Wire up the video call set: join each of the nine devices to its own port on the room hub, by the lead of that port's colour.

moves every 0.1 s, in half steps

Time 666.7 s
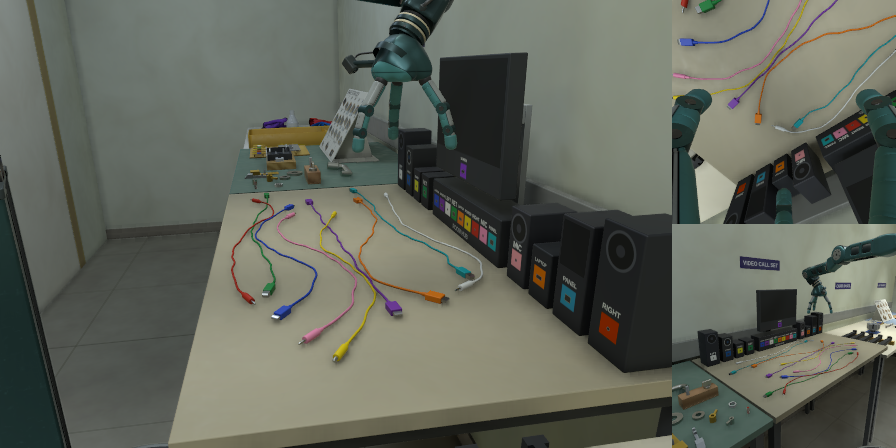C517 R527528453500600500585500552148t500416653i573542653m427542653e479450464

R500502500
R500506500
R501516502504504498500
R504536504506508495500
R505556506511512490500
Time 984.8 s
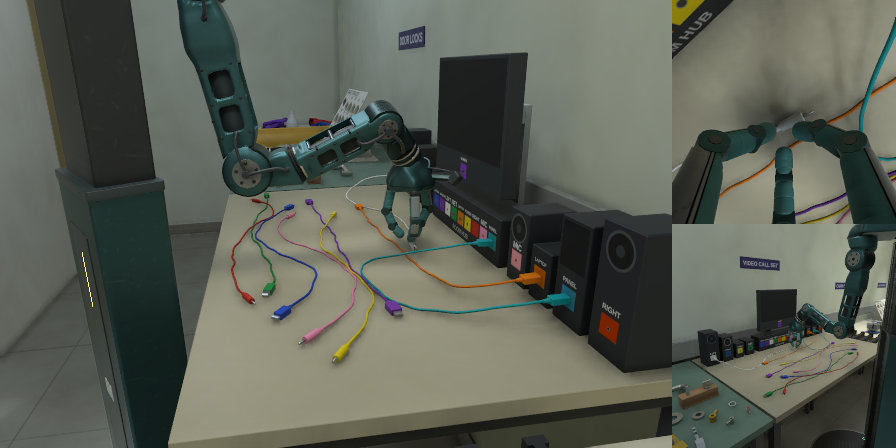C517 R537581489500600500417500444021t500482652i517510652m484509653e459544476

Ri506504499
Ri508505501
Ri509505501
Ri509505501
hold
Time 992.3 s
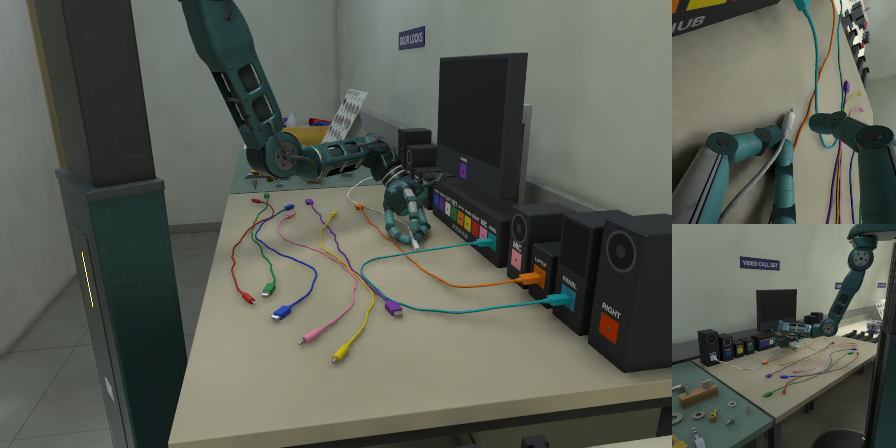C517 R538584490503554416415457469021t500488652i532518652m493504652e469539493

R500502482
R500502482
R500502482
R501502484
R500504491
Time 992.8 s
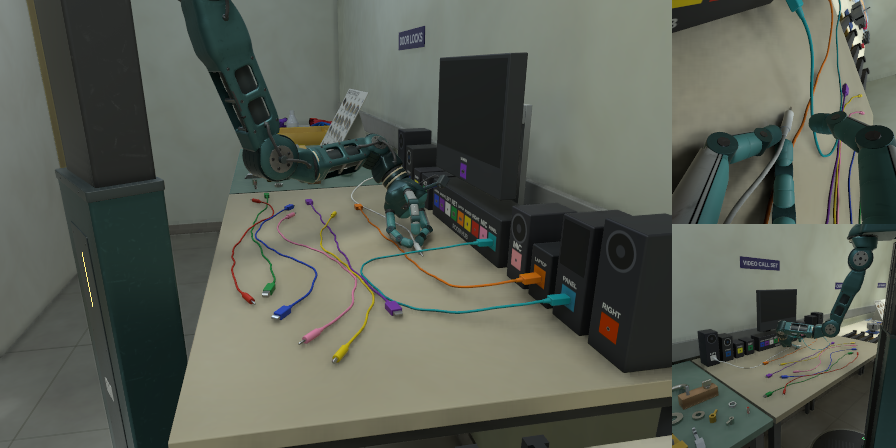C517 R538584485503554416415457469021t500488652i532518652m493504652e467540491

hold
R500502500
Rt500499501
Rt500493500i485492500m491505500
Rt500493500i484491500
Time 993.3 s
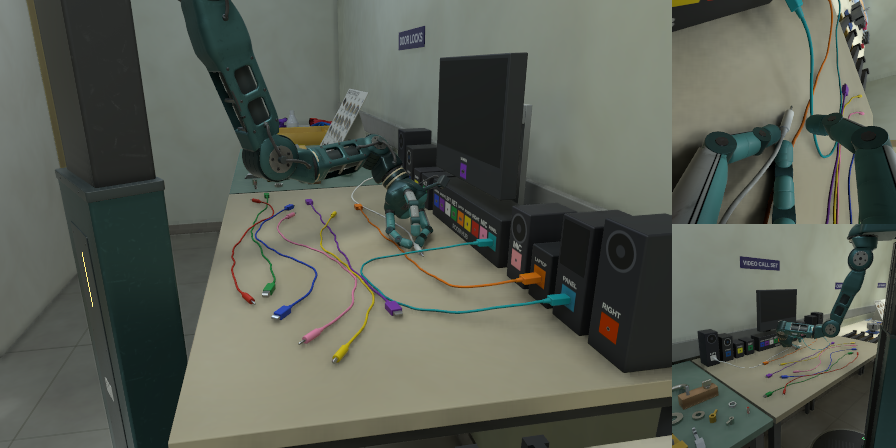C517 R538584485503554416415457469020t500486652i525515653m490506652e467540491

R499500503t500492501
R500500504t500494501m495503501
R500500504t500495501m496502501
R499492503
R500486500m498501501
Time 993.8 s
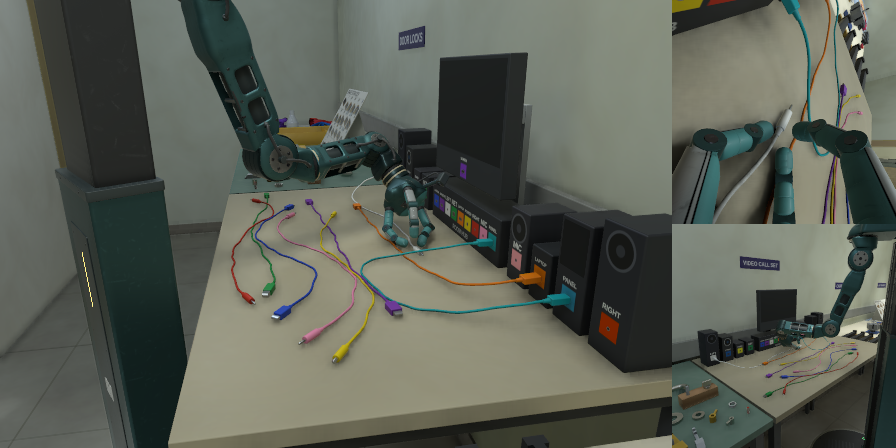C517 R538582486503554416415457469023t500479652i516509652m483510652e467540491

R499486498505498502500t500501500m500500501
R496492497512498501500t500503500m501500500
R495492494519498502500
R493490490522496504500
R494490488529496503500
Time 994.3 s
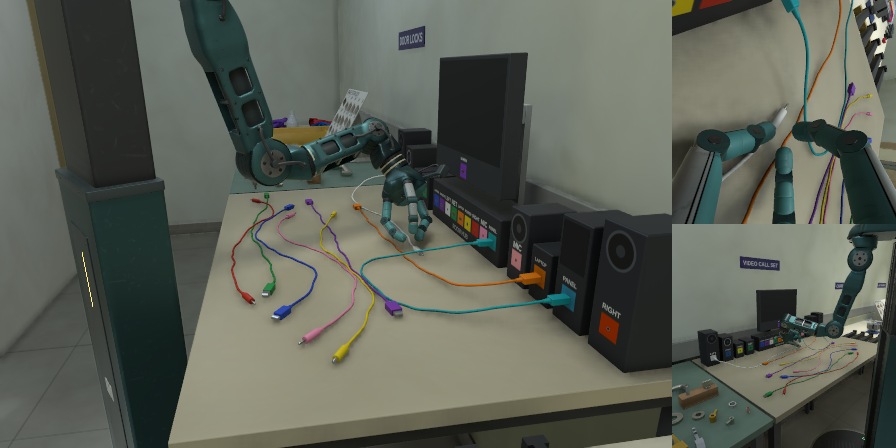C517 R537579485504566425417460461021t500481652i516509652m484510653e464542487

R495492487533496503500
R497492486536494504500
R500494487537494506500
R503494487537494506500
R505498488536496504500
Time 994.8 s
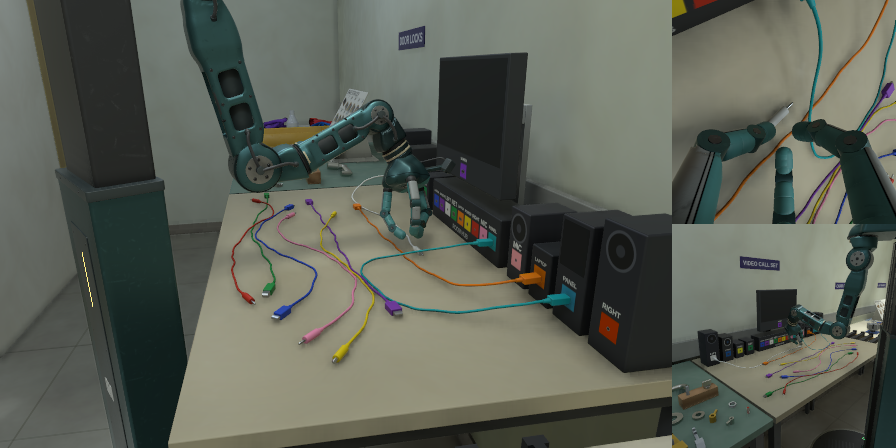C517 R536578482504585448421471446021t500481652i516509652m484510653e461543481

R505500488536496504500
R504500487536494504500
R502502486538494503500
R503506487538494503500
R504508489534494505500
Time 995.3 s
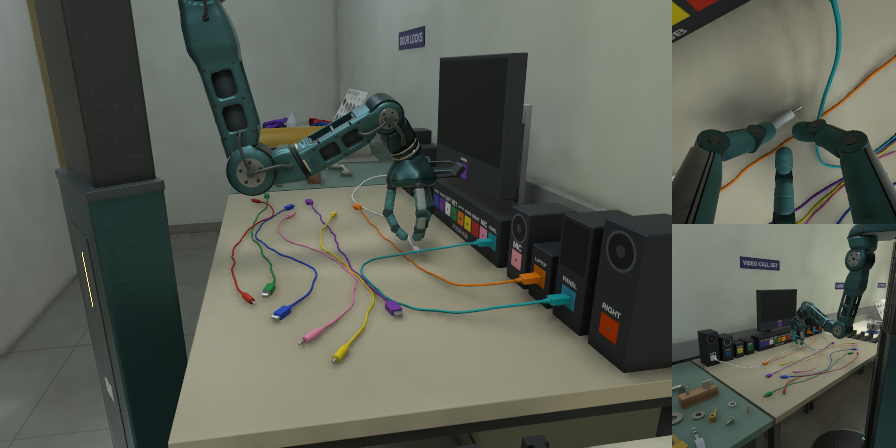C517 R537578480502598482425490435021t500481652i516509652m484510653e461543477

R506508490531496504500
R507508492526498503500
R508508494519498502500
R505510497512498501500
R502512499507498501500
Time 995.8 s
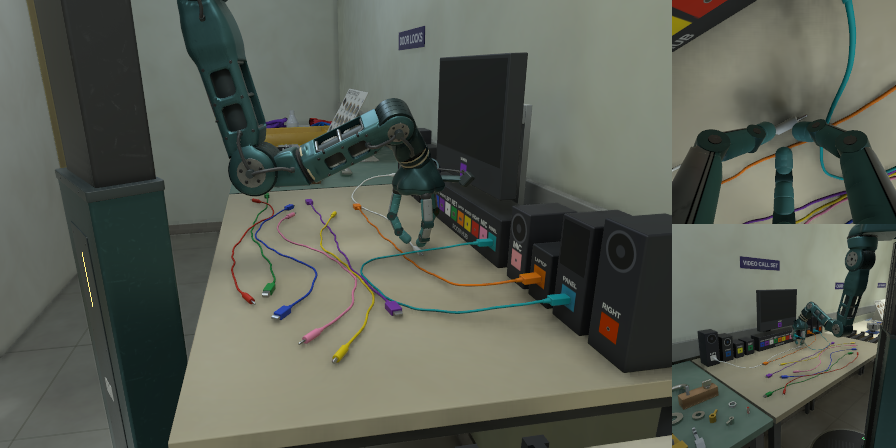C517 R539580479500600500427500432021t500481652i516509652m484510653e463543474

R500510500
hold
hold
Ri507504500
hold
Ri507504500
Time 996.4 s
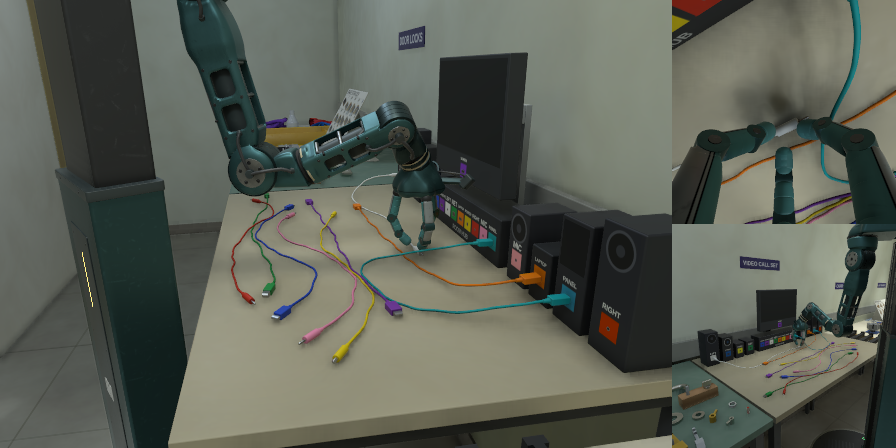C517 R539581479500600501427500432025t500481652i521512652m484510653e463543474

Ri505503500
hold
hold
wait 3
R502508499500502500500
R502512499500504500500
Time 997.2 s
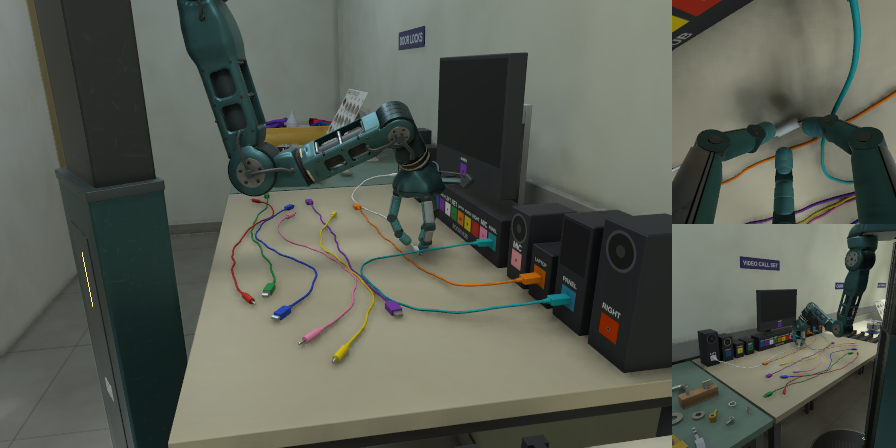C517 R539581479500600500427500432028t500481652i525515652m484510653e463543474

R502514499
R501514502
R500512500
R500510500
hold
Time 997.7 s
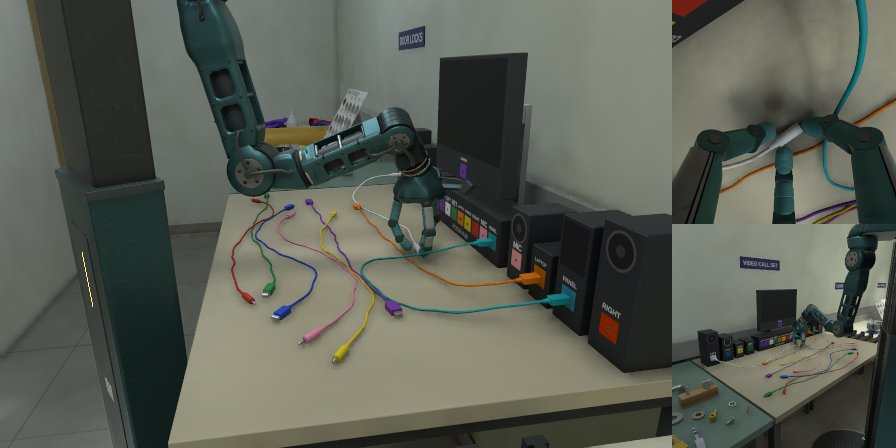C517 R539584479500600500426500433028t500481652i525515652m484510653e463543474

R500506500i500500501
hold
Ri500500502
hold
hold
R499508503i500500501
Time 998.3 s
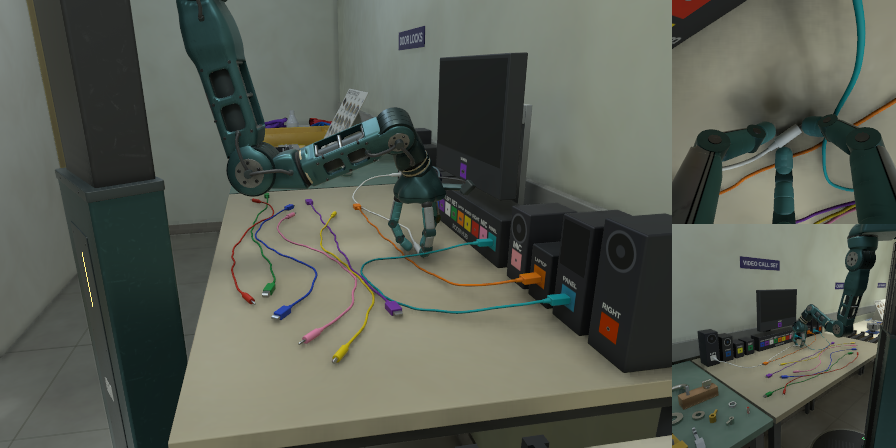C517 R539584478501600500426500433028t500481653i525515653m484510653e463543474

Ri500500499
hold
Ri500500498
Ri499499499
Rt500507500m506497501
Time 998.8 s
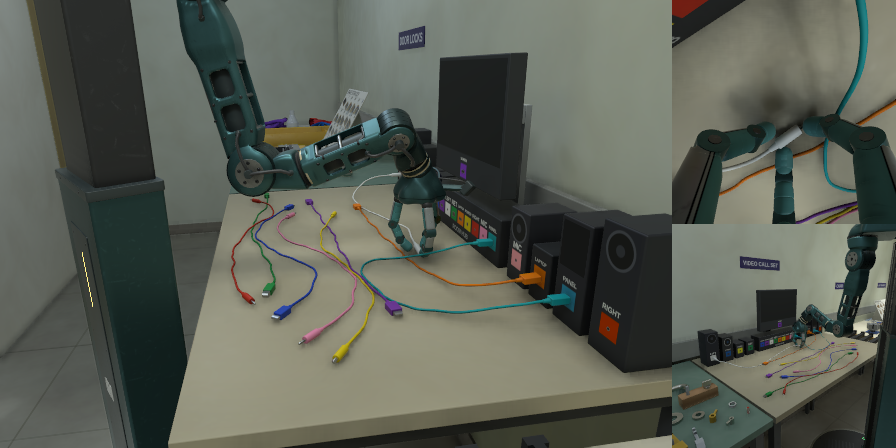C517 R539584478500600500426500433029t500481653i526515652m484510653e463543474

Ri498499501
Rt500505500i497498502m507496500
Ri496498502m506496498
Rt500503499m509495496
Rt500505498m511493494
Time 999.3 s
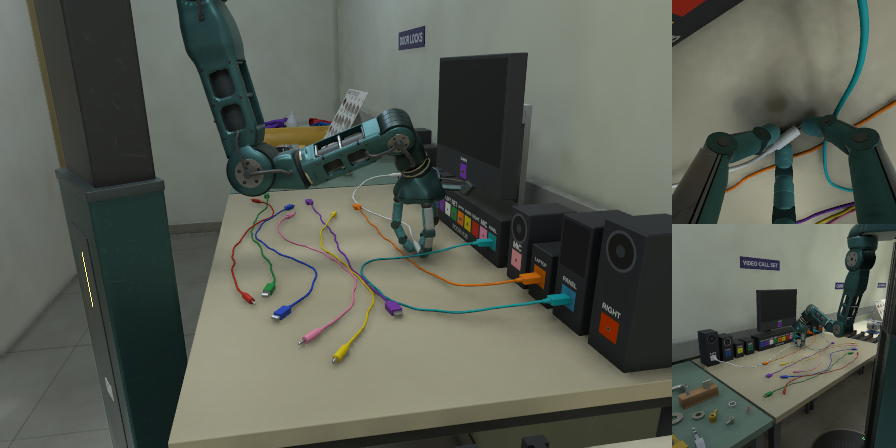C517 R539584479500600500426500433020t500486653i525514654m489507654e463543474

Rt500506497i497498498m512493493
Rt500508497i499499498m512493493
Rt500509496i501501498m512493493
hold
Rt500497501m495503502
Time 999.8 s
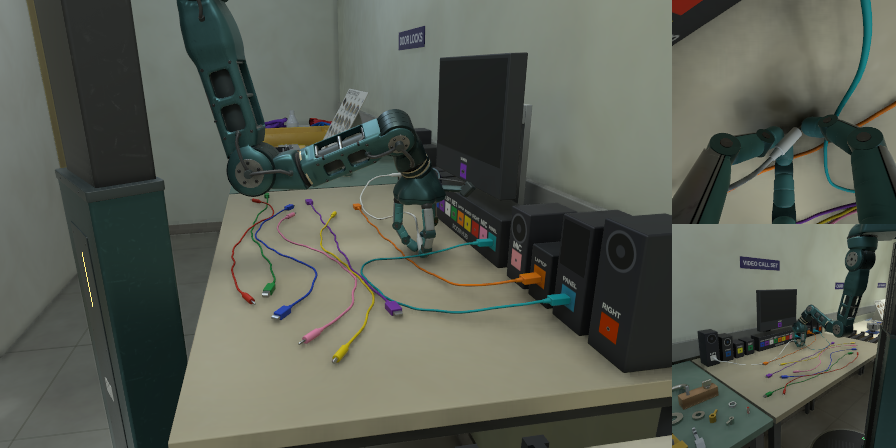C517 R539585479500600500426500433012t500491652i525514652m496502650e462543474

hold
Ri500500501m496502502
hold
hold
hold
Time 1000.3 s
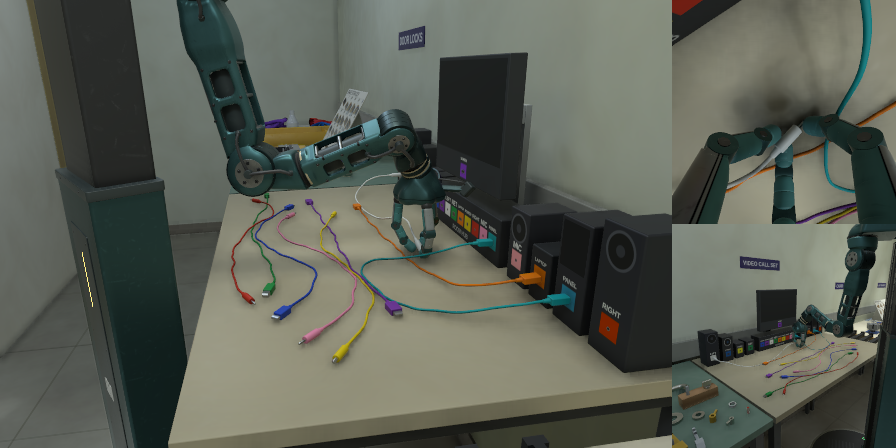C517 R539585479500600500426500433018t500488653i526515653m491505652e462543474

Ri498499499
hold
R498502501493500499500
R499500503485500496500
R498500505475500495500i501500500
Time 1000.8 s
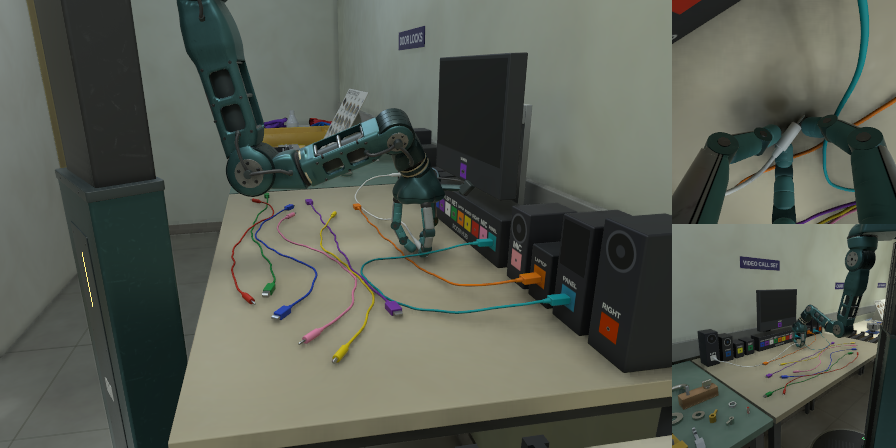C517 R539585479501600497426498433017t500488653i525514652m491505652e462543474

R499500507465500493500
R499500507462500492500
R499502507462500492500
R498504505462500492500
R498504505461500493500
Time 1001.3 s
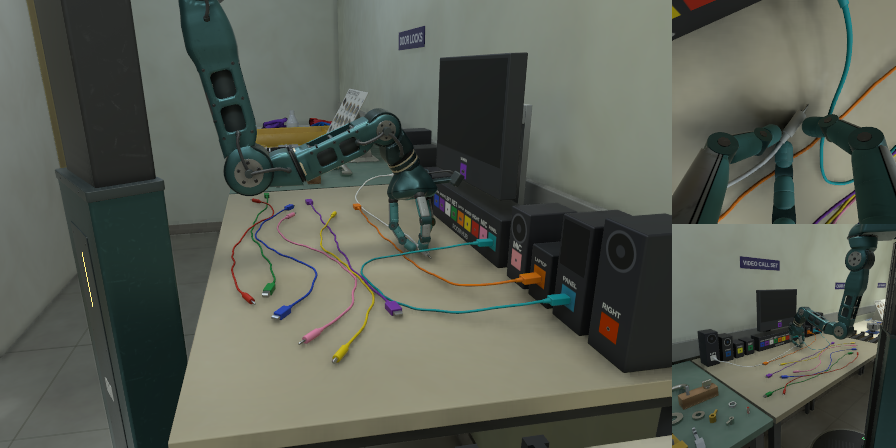C517 R539584479508593464425481437018t500488653i525515652m491505652e458544478

R498504505462500492500
R499504507462500492500
R498506505462500492500
R500506504461498493500
R500506504461498493500
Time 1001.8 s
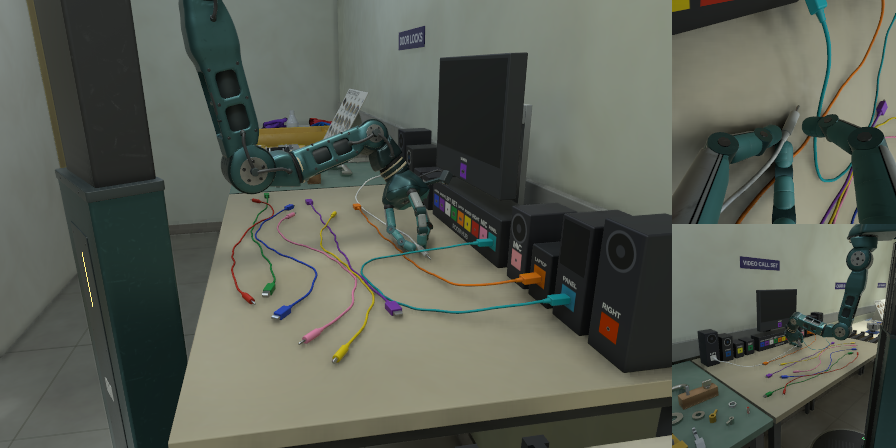C517 R539584480514574434423466446018t500488652i525515652m491505652e458544481

R500506504462500492500
R500506504467500492500
R499504503475500495500
R498504501485500496500
hold
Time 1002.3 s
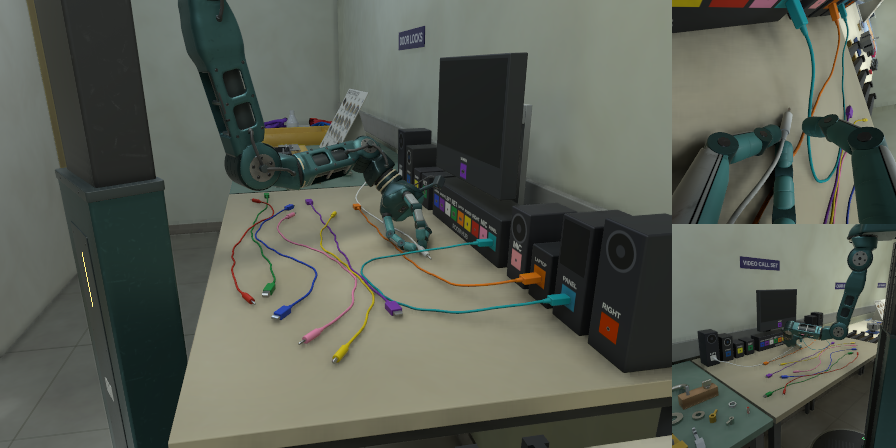C517 R539584480518553417421457456018t500488653i525515652m491505652e459543484

R500502500
hold
Rt500504500i493496500m504498499
Ri494497501
Rt500504500i494497502
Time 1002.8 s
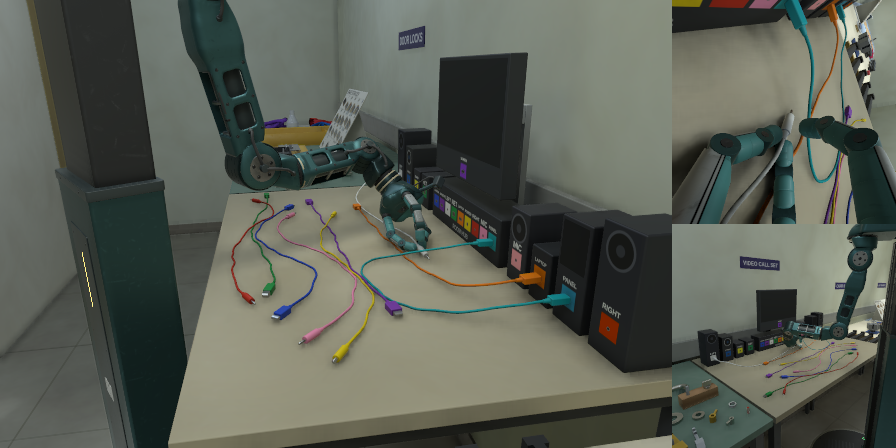C517 R539584480518553417421457456014t500489653i523513652m492505652e460543484

Rt500506499i494497501m505497497
Rt500507498i494497501m507496496
Rt500508496i494497500m509495494
Rt500508494i493496499m510494493
Rt500508494i492495498m511494493
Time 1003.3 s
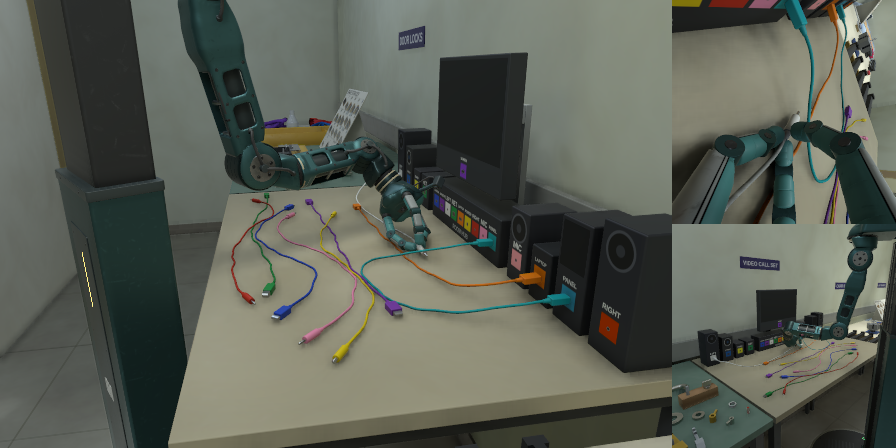C517 R539584480518553417421457456005t500491653i513508654m493504652e460543484

Rt500508494i492495498m512493493
hold
Rt500501501i496498499m501499500
Rt500502501i494496497m502499500
Rt500504501i492495496m502499499
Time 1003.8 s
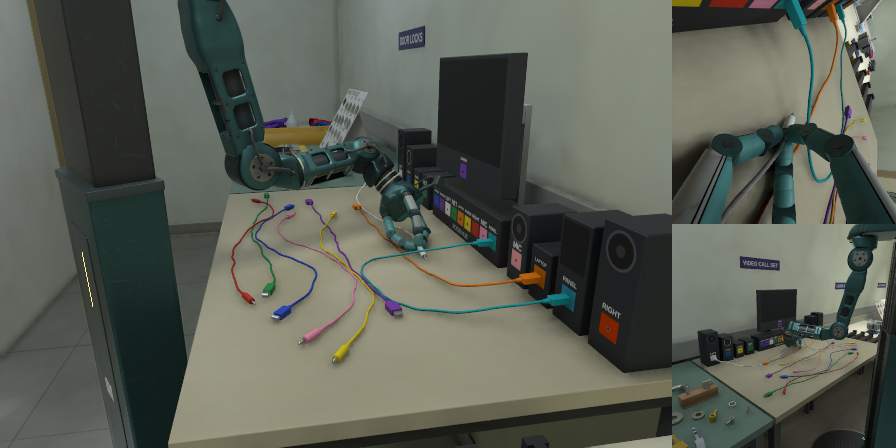C517 R539584480518553417421457456003t500490654i510506654m493504652e460543484

Rt500506499i490494494m504498498
Rt500507497i489494493m505497496
Rt500508494i488493493
R499504498
hold
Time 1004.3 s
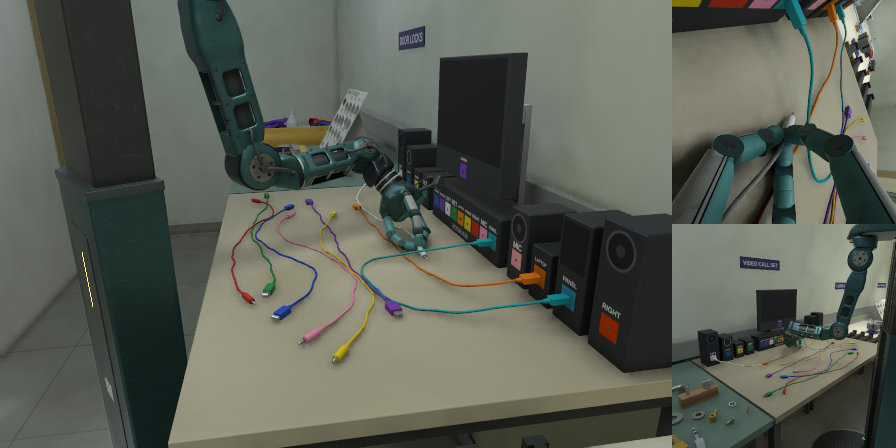C517 R539584480518553417421457456002t500491653i509505653m493504652e459543484

Rt500501499i498499499m502499499
Rt500502499i497498499m503498499
Rt500504498i495497497m505497498
Rt500506497i493496496m507496497
R500500500t500508497i492495496m508496497
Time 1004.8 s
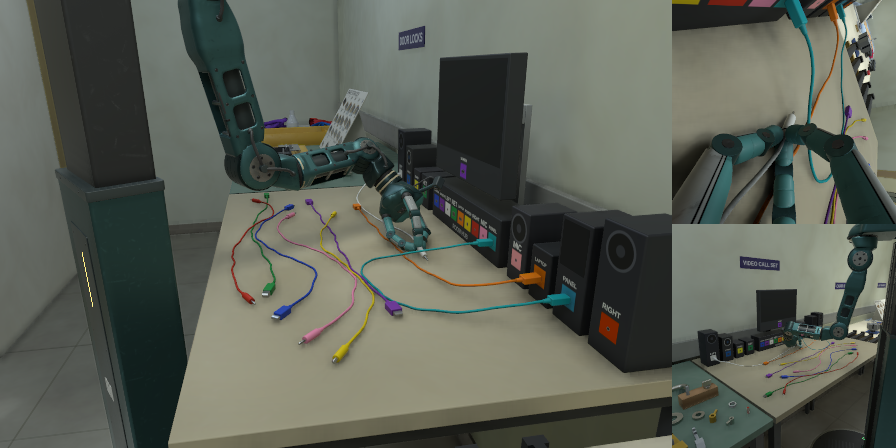C517 R539584480518553417421457456002t500490653i509505653m493504652e459543484

R500492500t500509496i490494494m509495495
R500486500
R500482500
R500482500
R500482500
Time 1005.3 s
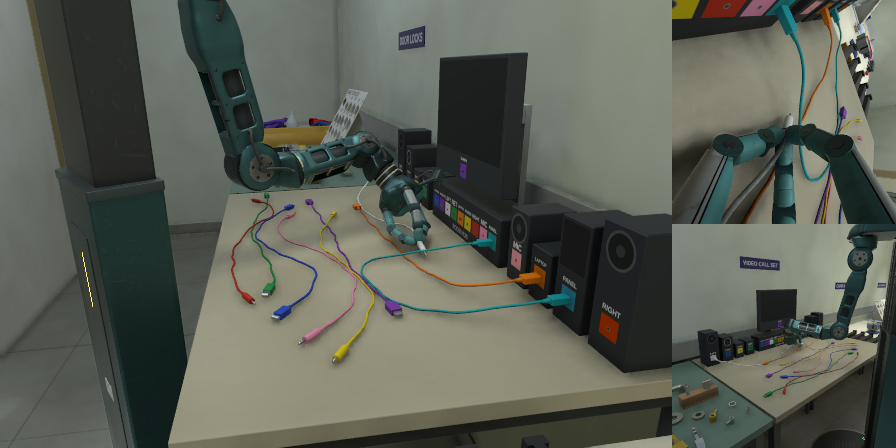C517 R539580480518553417421458456001t500491653i509505653m494504652e459543484

R500484500
hold
R500498500
hold
hold
R502500504500494500500
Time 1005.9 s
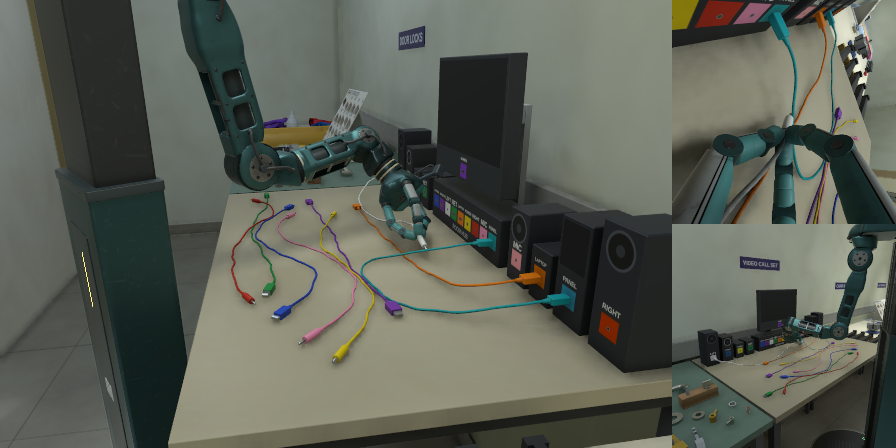C517 R539578480518553417421457456001t500491653i509505653m494504652e459543484

R502498508499488498500
R502494513498482496500
R501492515498476496500
R500490518496468496500
R502488521496464496500
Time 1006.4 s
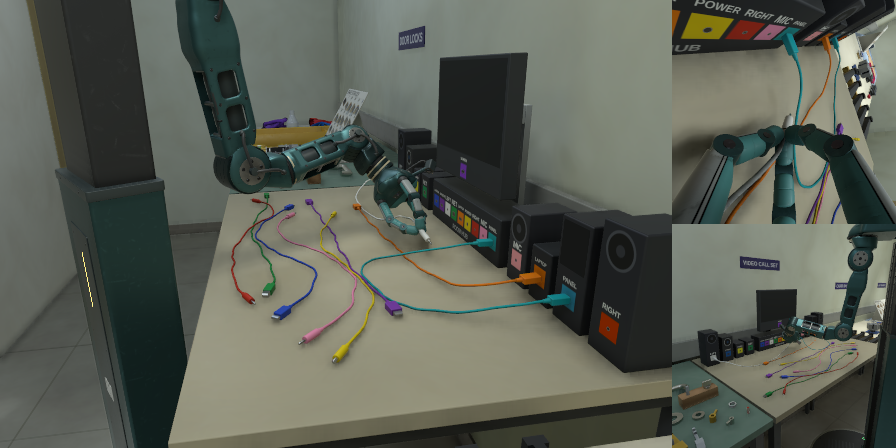C517 R540576483531552420428458445001t500491653i509505653m494504652e454544481

R500486522497462495500
R500486522497462495500
R500486522497462495500
R500486522496462493500
R501488524496462493500
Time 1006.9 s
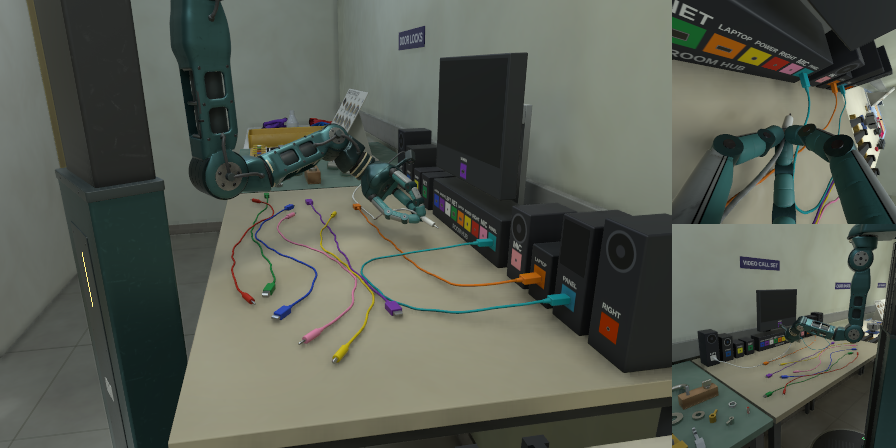C517 R540572489559547434449459424001t500491653i508505653m494504652e444545474

R504490525496462493500
R506492526496462493500
R506496526496462493500
R508502529496462493500
R511506530495462491500
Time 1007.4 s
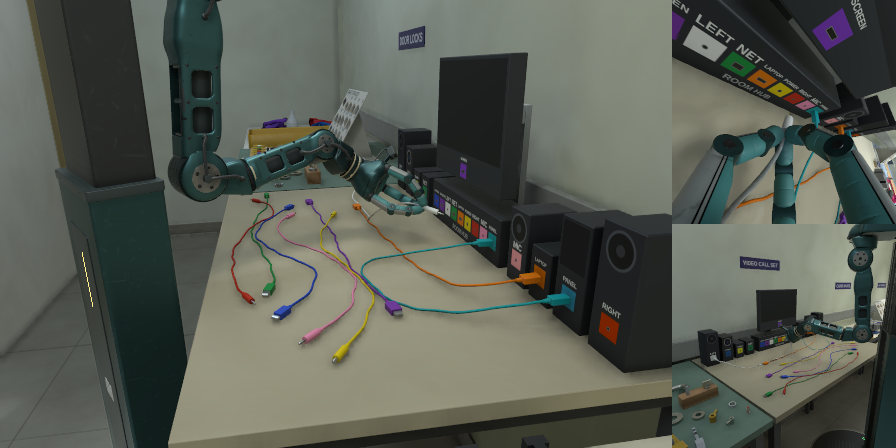C517 R543569498582540460477459412001t500491653i508505653m494504652e436544469

R512510532495462491500
R510516533496462493500
R508518534496462493500
R506520535495460491500
R505522536495462491500
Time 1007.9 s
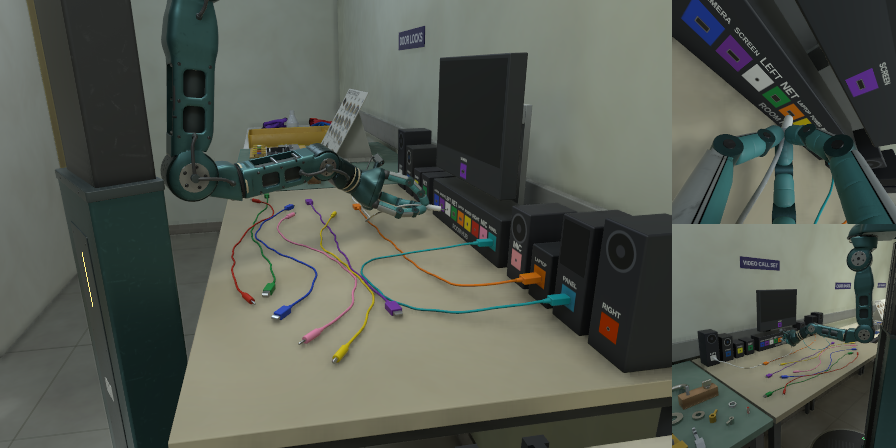C517 R545572508594533489505456410001t500491653i508505653m494504652e433543469

R502524535495466491500
R500520531495470491500t500501499i498499499m501499498
R500518527495474491500t500502499i497498499m502499498
R499514521498482492500t500504498m503499497
R498510514500488496500t500506497i494497498m504498497
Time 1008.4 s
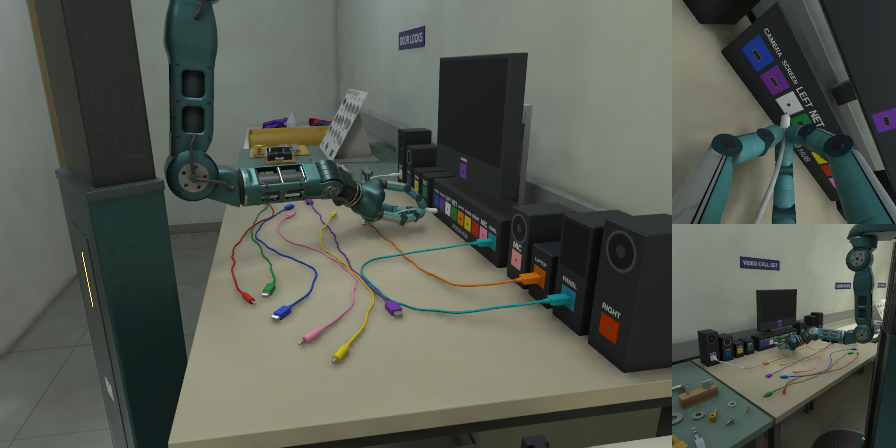C517 R546577515596526511522453415002t500490653i509505653m493504652e433544471

Rt500508496i493496497m505497496
Rt500509495i492495495m506496496
hold
hold
hold
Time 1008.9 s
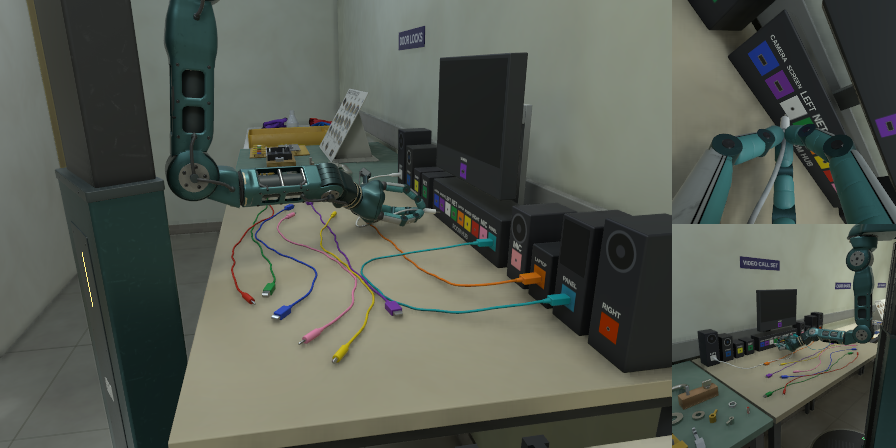C517 R545577517596525514525452416001t500491653i508505653m493504651e433544471

hold
hold
hold
hold
R503498501
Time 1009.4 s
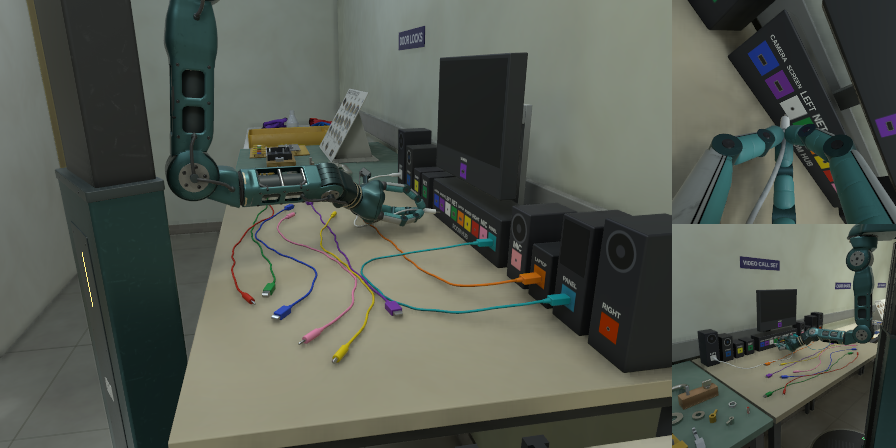C517 R545577517596525514525452416001t500491653i508505653m493504651e433544471

R507494501
R509492500
R509494500
R509498500
R509500500
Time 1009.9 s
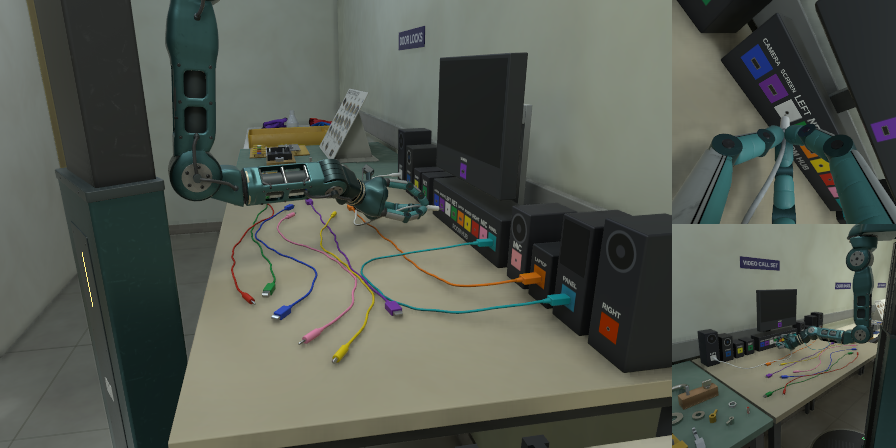C517 R547575517596525514525452416001t500491653i508505653m493504651e435544472

hold
hold
hold
hold
R502502499
R504502500
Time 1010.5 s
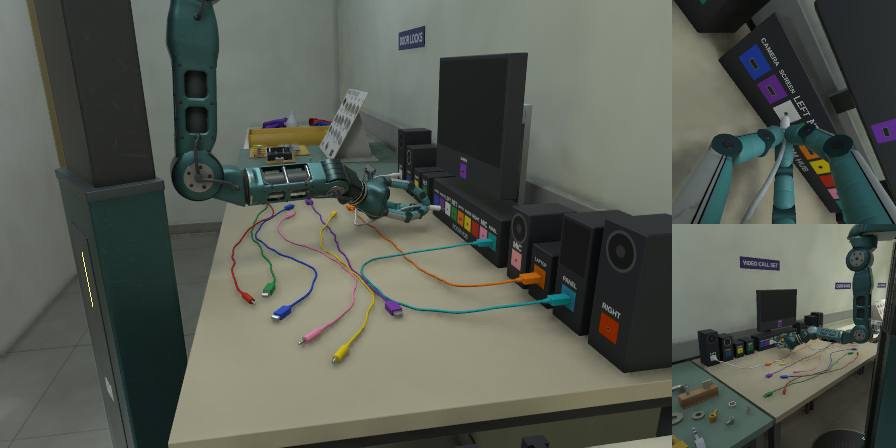C517 R548575517596525514525452416001t500491653i508505653m493504651e435544472

R505502502
R505502502
hold
hold
hold
R500504500
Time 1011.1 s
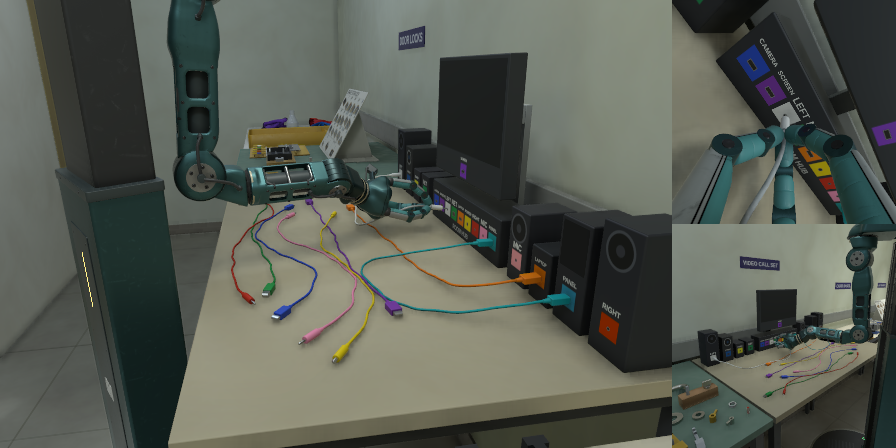C517 R549575517596525514525452416001t500491653i508505653m493504651e436544472

R500506500
R503506501
R504504500
R504504500
R504504500
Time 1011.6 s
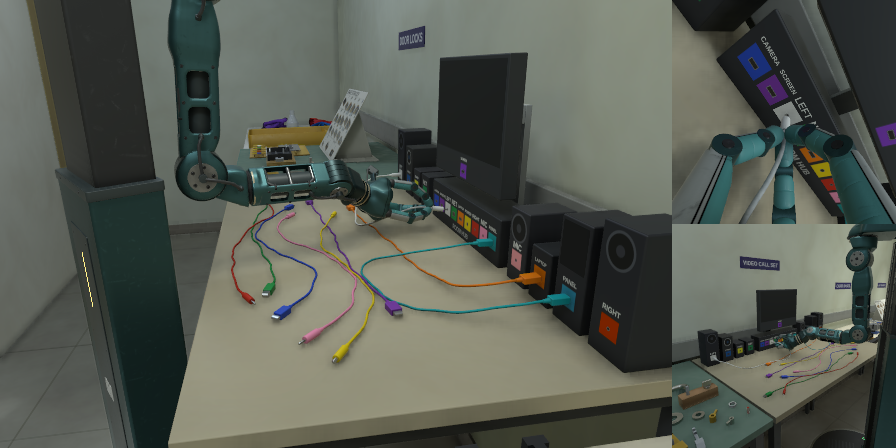C517 R550576517596525514525452416001t500491653i508505653m493504651e437544472

hold
hold
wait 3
R501502502
hold
hold
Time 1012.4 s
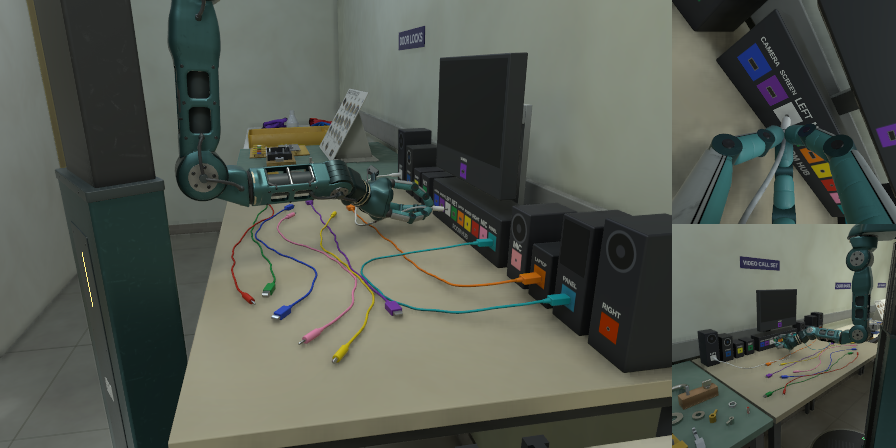C517 R550576517596525514525452416001t500491653i508505653m493504651e437544473

hold
R504504503
R506508504
R506508504
R508508503
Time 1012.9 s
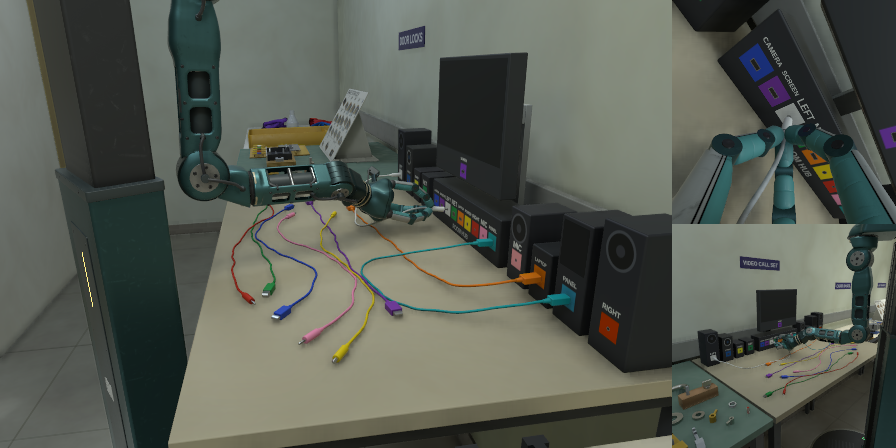C517 R550577517596525514525452416001t500491652i508505653m493504651e438544473

R511506504
R513506503t500501500i498499499m501499500
R513504503t500502500i497498499m502499501
R514504502t500503500i496498499m504498501
Rt500505499i494497498m506497500
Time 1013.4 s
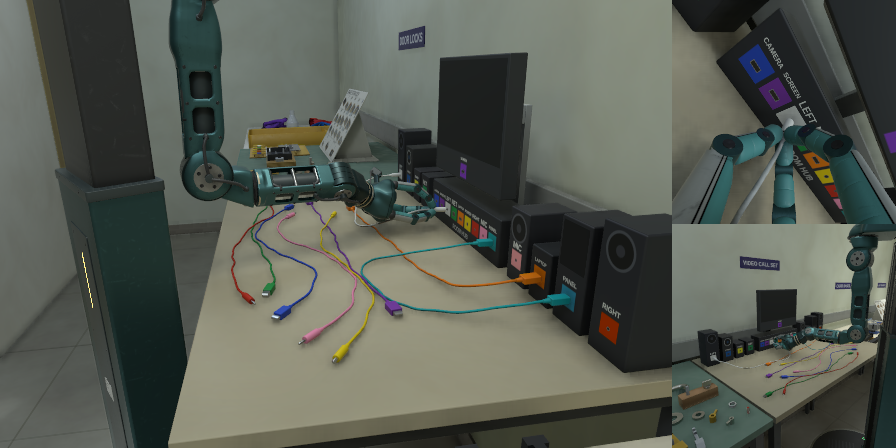C517 R552577518596525514525452416003t500489654i508505653m492505653e440544473

Rt500508497i494497498m508495497
Rt500510495m509495494
hold
R510504502t500503498i499500499m502499497
R512504501t500504496m501499497
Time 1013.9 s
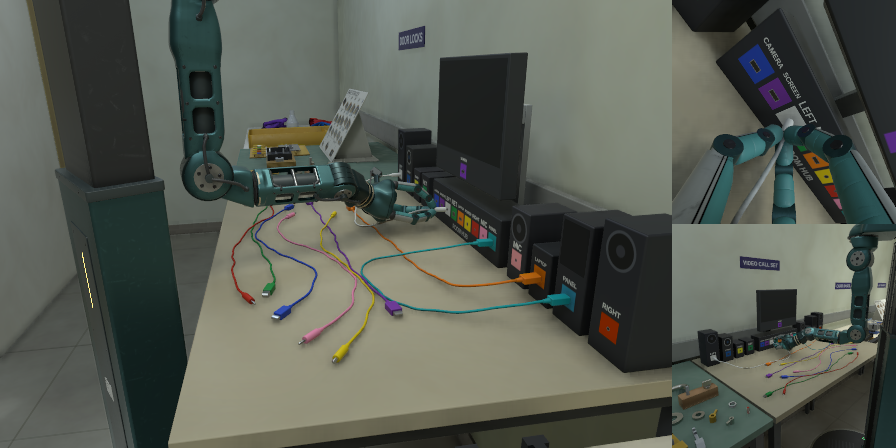C517 R552577518596525514525452416003t500489654i508505652m492505653e440544473

R514504502t500506495i498499499m502499497
R516504501t500508494m505497495
R518504500t500510494m508495494
R516506501t500512495i498499501m510494494
hold
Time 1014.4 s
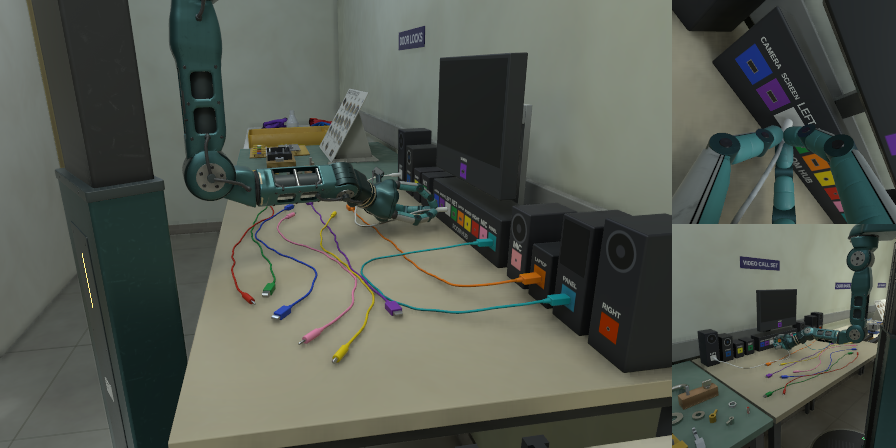C517 R553577518596525514525452416002t500490652i507504652m492505651e441544474

hold
R510504502
hold
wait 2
R514504502
R517506503
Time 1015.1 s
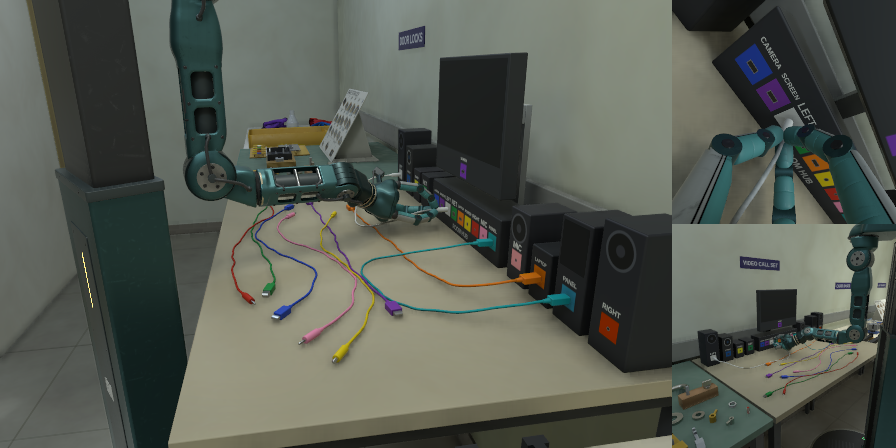C517 R553577518596525514525452416002t500490653i507504652m491505651e441544474

hold
R517504503t500502500i500500501m506497499
Rt500504500m508495499
Rt500505499i501501502
R517506503t500508497i502501503m512493496
